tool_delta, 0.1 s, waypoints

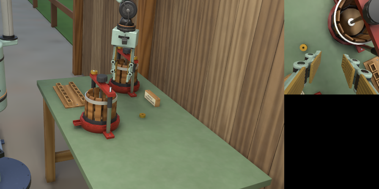R -49 602 1576, -2 100 0, -99 -2 15, 54. Base. Camera 832, 4 40 91, 100 -9 0

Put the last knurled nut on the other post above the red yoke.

R484414568503500499500 B500500500
